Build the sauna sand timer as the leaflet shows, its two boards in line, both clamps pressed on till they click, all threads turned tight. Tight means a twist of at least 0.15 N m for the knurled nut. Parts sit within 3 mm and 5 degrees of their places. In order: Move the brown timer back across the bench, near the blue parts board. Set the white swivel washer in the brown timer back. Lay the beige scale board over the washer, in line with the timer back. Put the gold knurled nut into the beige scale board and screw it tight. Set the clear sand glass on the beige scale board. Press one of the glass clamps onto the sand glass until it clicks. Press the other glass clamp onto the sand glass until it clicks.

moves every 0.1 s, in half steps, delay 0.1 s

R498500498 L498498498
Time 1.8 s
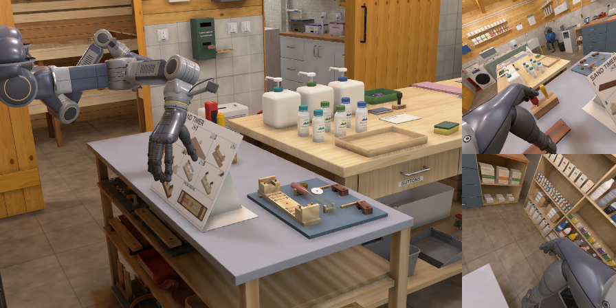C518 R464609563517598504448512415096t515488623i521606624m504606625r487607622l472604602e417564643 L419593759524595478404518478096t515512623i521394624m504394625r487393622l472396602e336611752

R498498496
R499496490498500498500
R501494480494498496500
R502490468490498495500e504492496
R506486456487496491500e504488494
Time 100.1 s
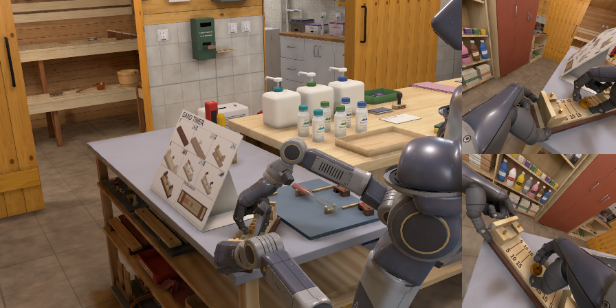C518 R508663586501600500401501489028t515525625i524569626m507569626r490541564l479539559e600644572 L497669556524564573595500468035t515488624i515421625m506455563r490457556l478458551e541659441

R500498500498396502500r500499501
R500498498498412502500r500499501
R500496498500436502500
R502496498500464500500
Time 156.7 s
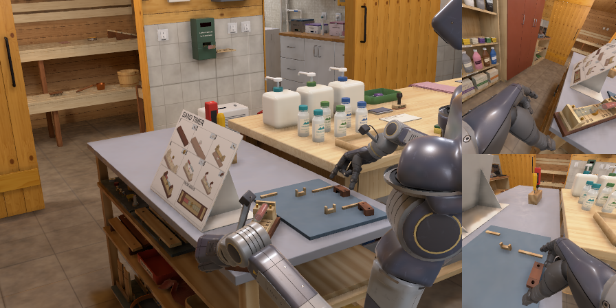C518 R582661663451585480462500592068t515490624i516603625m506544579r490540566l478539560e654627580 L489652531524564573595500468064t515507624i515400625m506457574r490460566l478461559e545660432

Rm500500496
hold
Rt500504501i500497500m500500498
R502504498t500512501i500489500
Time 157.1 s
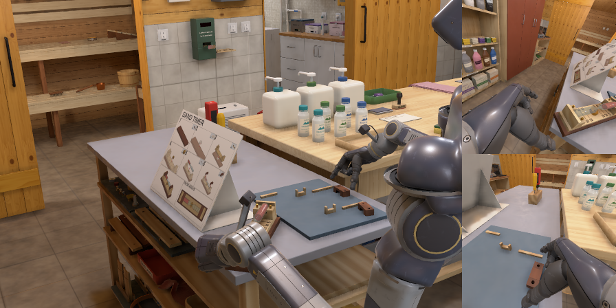C518 R582661663451585480462500592069t515488623i515601625m506544574r490540566l478539560e654627580 L489652531524564573595500468064t515507624i515400625m506457574r490460566l478461559e545660432

R502508498t500512501
R502510496t500513500
R502510496t500502500i500503499
R502512498t500508500i500495500m500500499r500500499l501501499
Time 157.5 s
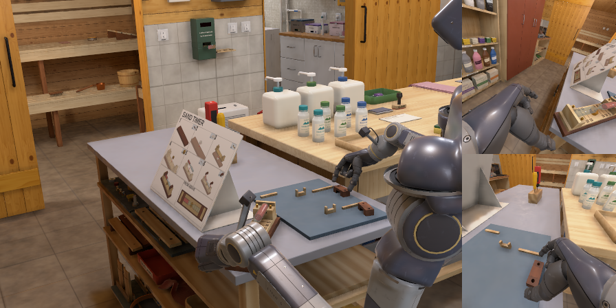C518 R582664662451585480462500592049t515502624i515590625m506543574r490540566l478539560e654628580 L489652531524564573595500468064t515507624i515400625m506457574r490460566l478461559e545660432

R502510498t500504500i500495500m499500500r499500500l501500500
R502510498i500496500m500500499r499500500
R500510498t500509500i500491500m500500498r500500498l500500499
Rt500501500i500499500m500500501r501500500l500500501
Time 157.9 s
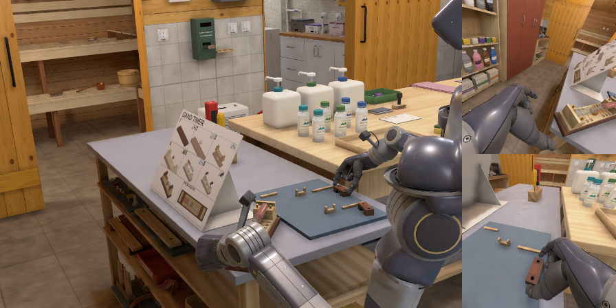C518 R582666663451585480462500592043t515507624i515586625m506543574r490540566l479539559e653629579 L489652531524564573595500468064t515507624i515400625m506457574r490460566l478461559e545660432

Rm500500501l500500501
R502498498i500504500r500500501l500500501
Ri500502500
Rt500504500i500495500
Rt500505500i500495500
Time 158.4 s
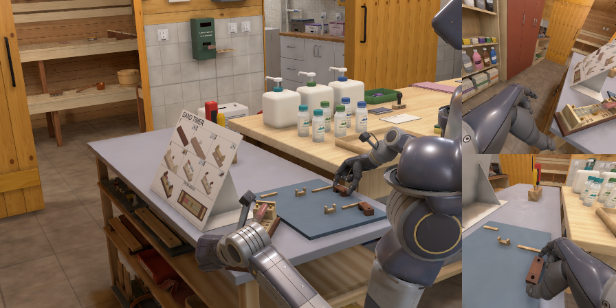C518 R582667663451585480462500592041t515508624i515586625m506543574r490540566l479539560e653629579 L489652531524564573595500468064t515507624i515400625m506457574r490460566l478461559e545660432

Rt500505500i500495500
R500500496t500499500i500499500
Rt500505500i500494500m500500499r500500499l500500499
R502498498t501511499i501488499m500500497r500500497l501500497
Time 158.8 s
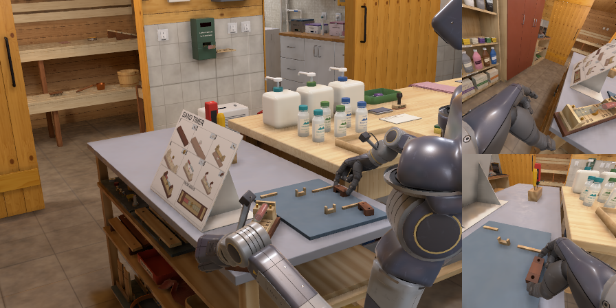C518 R582667662451585480462500592037t515511624i515582625m506543574r490540566l479539560e653629579 L489652531524564573595500468064t515507624i515400625m506457574r490460566l478461559e545660432

Rt501517498i501484498
Rm500500497r500500497
Rt501517498i502483498m500500497r500500497l501500497
Rm500500497
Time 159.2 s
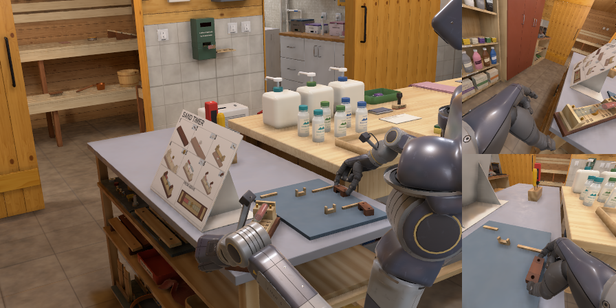C518 R582667663451585480462500592034t515512624i515580625m506544571r490540562l479539557e653629579 L489652531524564573595500468064t515507624i515400625m506457574r490460566l478461559e545660432

Rm500500497r500500497
R500496498m500500497r500500497l500500498
R500484496
R498470494500498500500m500500497r500501498l500501498
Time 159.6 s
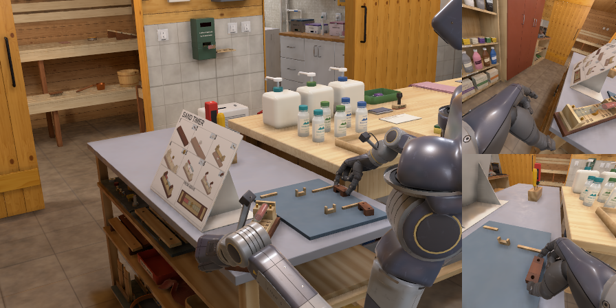C518 R582667662451585480462500592034t515512624i516580626m506544567r490540559l479539554e653629579 L489652531524564573595500468064t515507624i515400625m506457574r490460566l478461559e545660432

R487458483500494500500
R472450465500488500500
R457450446500484500500m500501498r499501499l500501499e510486503
R446454433500482500500e508488504
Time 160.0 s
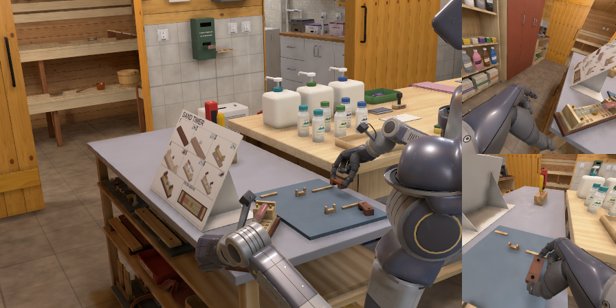C518 R578658657452585477456500590034t515512624i516580626m506544564r491541558l479540552e654627580 L489652531524564573595500468064t515507624i515400625m506457574r490460566l478461559e545660432

R440462425500482500500e502496502
R436468423500482500500r500501499l500501499e496500502
R436472421500480500500e490500507
R436474421498480500500e486500509
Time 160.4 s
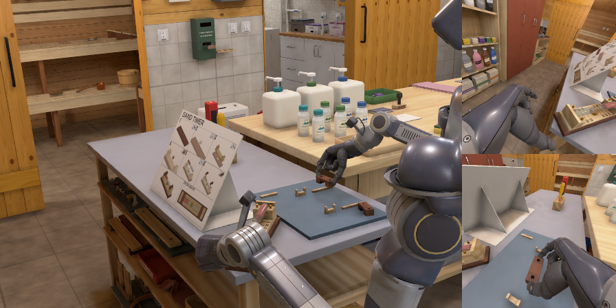C518 R564650641456585471444500583035t515512624i516580626m506545563r490542556l478541551e655626580 L489652531524564573595500468064t515507624i515400625m506457574r490460566l478461559e544660432

R434478422498482500500r500502499e483498511
R433480420500482500500e481496513
R435482419500480502500e477496513
R436482421500480502500
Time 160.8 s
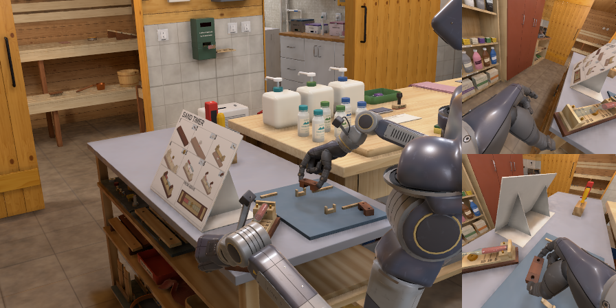C518 R549646623461585464433500574035t515512624i516580626m506545563r490543556l478542551e652625583 L489652531524564573595500468064t515507624i515400625m506457574r490460566l478461559e544660432

R433484420500482500500
R433486420500482500500
R433486420500482500500e457490522
R433488420500480500500e453486525
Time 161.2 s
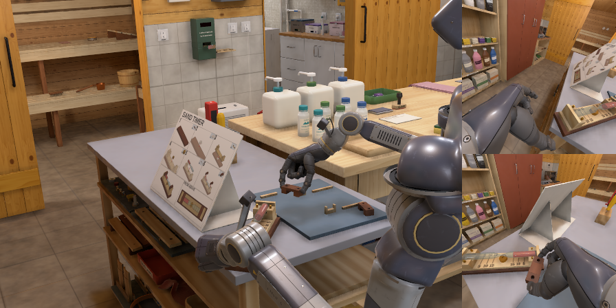C518 R535643606466585459423500563035t515512624i516580626m506545563r490543556l478542551e644625586 L489652531524564573595500468064t515507624i515400625m506457574r490460566l478461559e545660432

R433490420500480502500e447490521
R433492420500482502500e443492517
R433494420500482500500e437492515
R435498419500482500500e433494512
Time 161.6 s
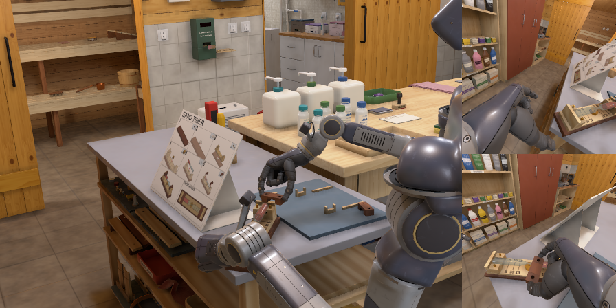C518 R520641588473585454414500551035t515512624i516580626m506545563r490543556l478542551e633622591 L489652531524564573595500468064t515507624i515400625m506457574r490460566l478461559e544660432

R436502421500482502500t502517498i500483497e432494508
R438506425500484502500
R448510437500486500500
R459514448500488500500
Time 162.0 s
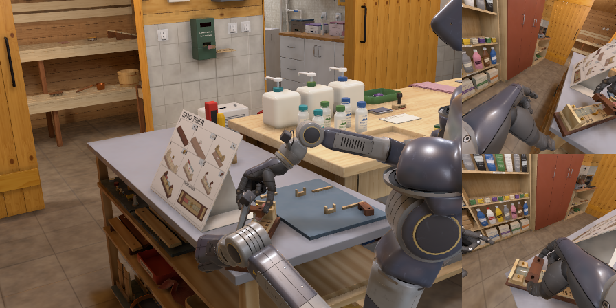C518 R506642571479585451408500539035t516512624i514579625m506545563r490543556l478542551e618621593 L489652531524564573595500468064t515507624i515400625m506457574r490460566l478461559e544660432

R470518462500490502500
R480520473500492502500
R489522483500496500500
R495522490500498500500e494504496
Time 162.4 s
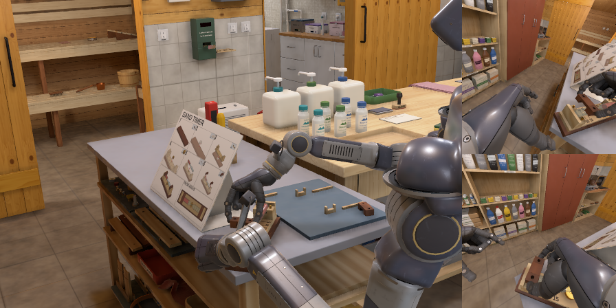C518 R500647564483585450405500532035t516512624i514579625m506545563r490543556l478542551e610623591 L489652531524564573595500468064t515507624i515400625m506457574r490460566l478461559e544660432

R500518496
R502512500
R502506500t500517498i503484498
hold
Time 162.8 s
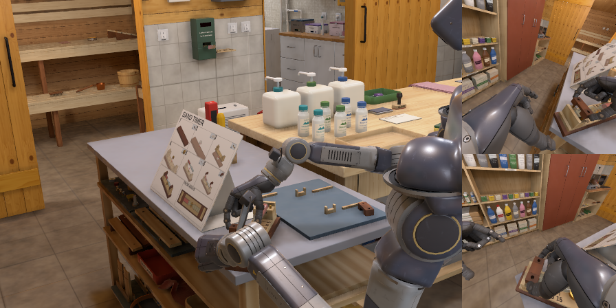C518 R499650563483585450405500532035t516512624i514579625m506545563r490543556l478542551e610624590 L489652531524564573595500468064t515507624i515400625m506457574r490460566l478461559e545660432

hold
hold
hold
R502502498500494500500
